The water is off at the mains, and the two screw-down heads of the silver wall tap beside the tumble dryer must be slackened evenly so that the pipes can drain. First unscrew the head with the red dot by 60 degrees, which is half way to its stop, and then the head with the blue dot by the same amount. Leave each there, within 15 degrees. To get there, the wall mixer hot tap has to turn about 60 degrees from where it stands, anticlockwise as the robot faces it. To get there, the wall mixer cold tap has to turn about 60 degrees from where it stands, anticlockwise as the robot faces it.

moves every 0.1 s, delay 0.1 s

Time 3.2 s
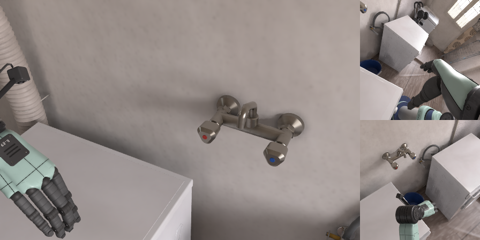C537 R447618355500600500588500452096t515488623i521606624m504606625r487607622l472604602e345604322

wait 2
Ri501500500r500489501l500498501
Ri502500500m501500500r500458494l502476507
Ri502500500m502500500r502437467l506446496
Rm502500500r503450448l507439468
Rl505462455
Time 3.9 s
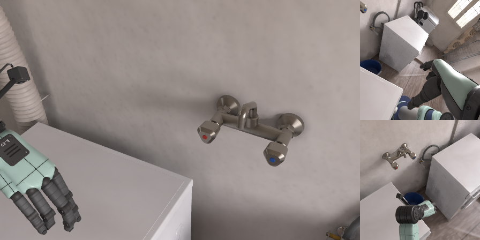C537 R447618355500600500588500452096t515488623i523605624m505606625r488550602l476562605e345604322

Rl501489465
Rl500500486
Rt500501500i500499500m500499500r500501495l500501494
R505503504502502501500t500512501i500487501m500488500
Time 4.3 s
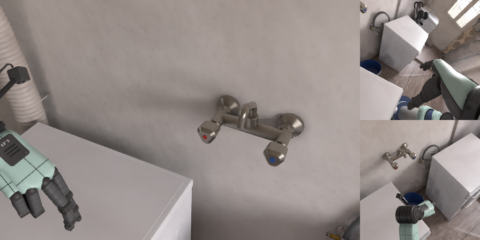C537 R447618355500600500588500452096t515488623i523605624m506606625r490540570l478538563e345604322

R512507510505504502500i501492501
R523514518510507503500t500507501i501494500m500489500r500500499
R532519526515510504500t500504500i500497500
R538523531518513505500t500510501i500493501m500496500r500500499l500500499
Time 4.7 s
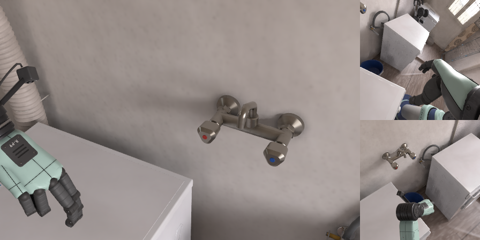C537 R450619358498600504586504449081t515499624i524596625m506594625r490541566l478539560e349604324

R541524533520514505500t500501500i500499500m500499500
R541524533520515505500t500499500i500499500m500501500
R540523533521515505500i500501500m500501500l501500500
R538523532521515506500r500500501
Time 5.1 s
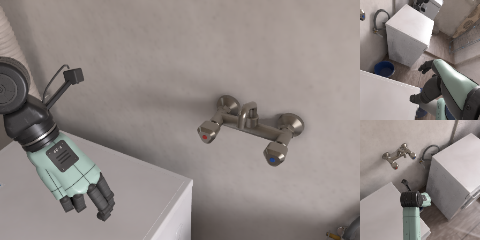C537 R464628370495596527576521439075t515502625i524592626m506592625r490540566l478539559e364605332

R537522531521515506500
R536521531521515506500
R535520530521515505500
R533520530521515505500
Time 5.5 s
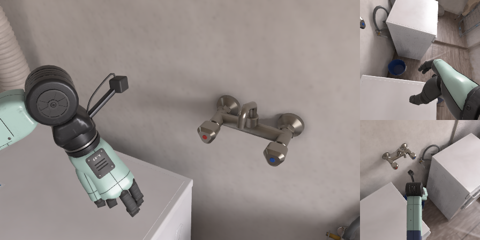C537 R475634381495587549563541434076t515501625i524592626m506592625r490540566l479539559e376607336

R531519529521515505500
R530518528521515506500
R529517527521515506500
R528516526521515506500
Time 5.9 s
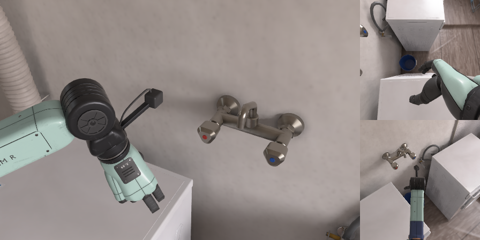C537 R485640391499574567549559436076t515501625i524592626m506592625r490540566l479539559e384609338

R526516526521515505500
R524515525521515505500
R523514525520515505500
R522513524520515506500
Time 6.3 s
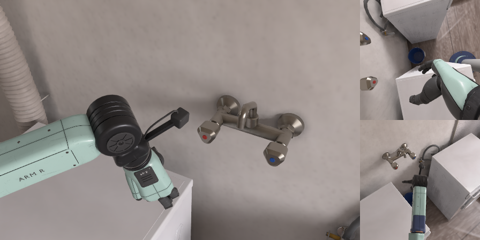C537 R494644400507557582535575444076t515501625i524592626m506592625r490540566l479539559e390611340

R520512524520515506500
R519511523521515505500
R518511522521514505500
R517510521520515505500
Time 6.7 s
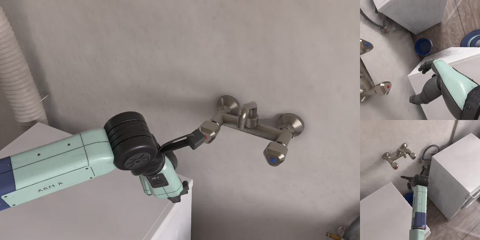C537 R500647408516541590523587456076t515501625i524592626m506592625r490540566l479539559e393613341

R516509520520515506500
R514508521520515506500
R513507520521515506500
R511506519520514505500
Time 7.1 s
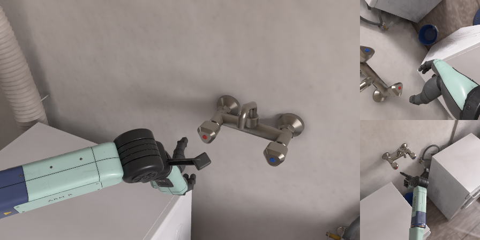C537 R506649416531520593509597476076t515501625i524592626m506592625r490540566l479539559e395616343

R509505517518513505500
R507504514515511504500
R505502511512509503500
R503501507509506502500
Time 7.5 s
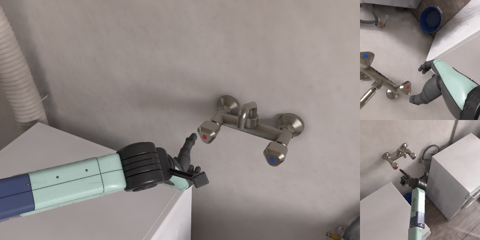C537 R509650421542506591502600492076t515501625i524592626m506592625r490540566l479539559e395617343

hold
hold
hold
hold
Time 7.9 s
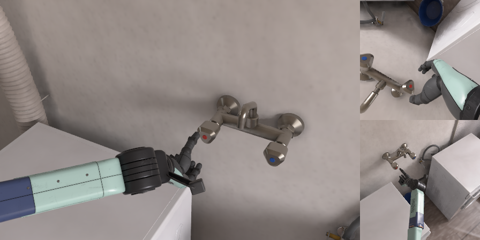C537 R510650422547500589500600500076t515501625i524592626m506592625r490540566l479539559e394617344

R503499508500501501500t500506500i500495500m500493500
R506498517t500511500i500490500m500488500
R511497528501501501500t500511500i500490500
R514497533t500503500i500497500m500495500
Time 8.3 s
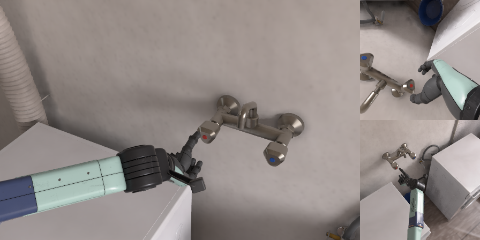C537 R511650424547500588499600500065t515506625i524587626m506586625r490540566l479539559e395618344

R516498534501500501500t500503500i500497500
R515499531m500498500r500500499
R512500524t501513498i499493499m500493498r500500497l500501498
R508501516t500504499i500497499m500497499r500500499l500501500
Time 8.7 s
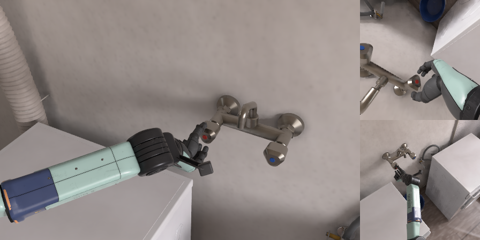C537 R515649435548500588498600501053t515512625i524581626m506580625r490540566l479539559e404625347

R505500509t500498500i500501500m500502500r500500501l500500501
hold
hold
hold
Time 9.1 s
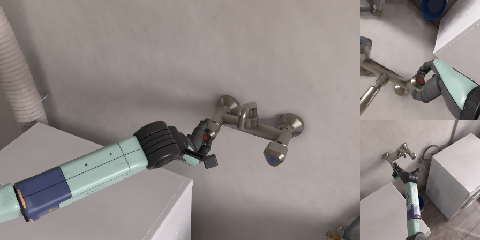C537 R517649439547500588498600501051t515514624i524580626m506580625r490540566l479539560e408628347

hold
Rt500505500i500495500m500495500
hold
Rt500505500i500495500
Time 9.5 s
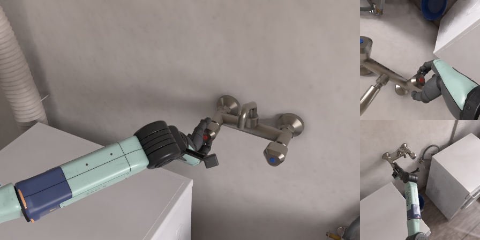C537 R517649439547500588498600501050t515514624i524579626m506579625r490540566l479539560e408628347

Rt500504500i500494500m500496500
Rt500504500i500494500m500501500
Rt500504500i500499499m500501500
Rt500501500i500497499m500499500
